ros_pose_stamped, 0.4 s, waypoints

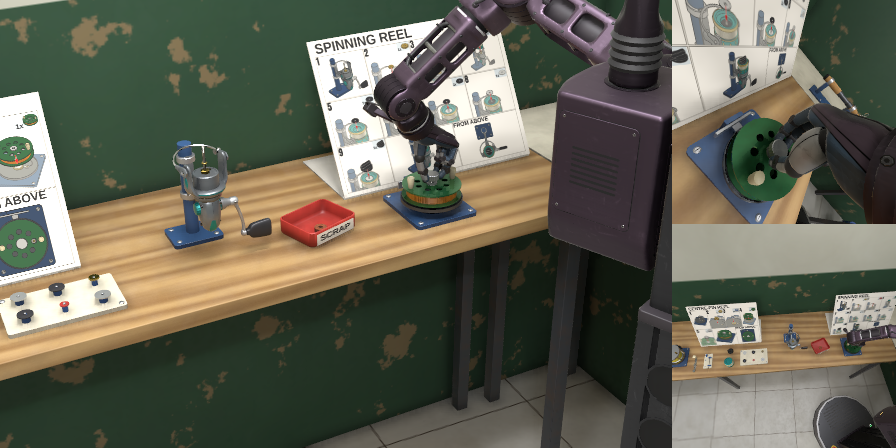R 496 -174 832, 0 0 -100, -16 -99 0, 17, tips 12 24 104, 20 54 105, 5 53 105, -9 36 47, -19 35 43. Base. Camera -499 1139 1620, 60 -64 -48, -74 -68 -2
pose: {position: {x: 0.4963, y: -0.1736, z: 0.8322}, orientation: {x: -0.997, y: 0.082, z: 0.000, w: 0.000}}
gripper: {position: 0.0169}
thumb: {thumb_x: 0.0123, thumb_y: 0.0236, thumb_z: 0.1043}
index: {index_x: 0.0201, index_y: 0.0536, index_z: 0.1046}
middle: {middle_x: 0.0046, middle_y: 0.0525, middle_z: 0.1047}
ring: {ring_x: -0.0090, ring_y: 0.0358, ring_z: 0.0467}
little: {little_x: -0.0186, little_y: 0.0354, little_z: 0.0425}
base: {forward: 0.0000, left: 0.0000, turn_left: 0.000}

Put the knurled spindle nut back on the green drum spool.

pose: {position: {x: 0.4961, y: -0.1737, z: 0.8341}, orientation: {x: -0.997, y: 0.080, z: 0.000, w: 0.002}}
gripper: {position: 0.0247}
thumb: {thumb_x: 0.0121, thumb_y: 0.0198, thumb_z: 0.1045}
index: {index_x: 0.0200, index_y: 0.0569, index_z: 0.1050}
middle: {middle_x: 0.0046, middle_y: 0.0569, middle_z: 0.1050}
ring: {ring_x: -0.0091, ring_y: 0.0360, ring_z: 0.0464}
little: {little_x: -0.0182, little_y: 0.0354, little_z: 0.0426}
base: {forward: -0.0002, left: -0.0002, turn_left: -0.001}
